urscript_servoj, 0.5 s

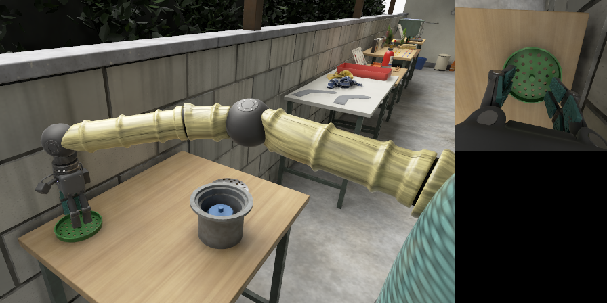R joints 95 -2 70 44 -72 -80 -41, 951 140 52, 0 0 -100, 100 -9 0, 66. Torso joints 560. Camera 162 380 622, 60 -67 -44, -73 -68 4
servoj([1.6543, -0.0405, 1.2266, 0.7756, -1.2577, -1.3925, -0.7112])
rq_move(105)
set_torso([0.560])

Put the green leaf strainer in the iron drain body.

servoj([1.6323, -0.0477, 1.2079, 0.7644, -1.2561, -1.3670, -0.7161])
rq_move(184)
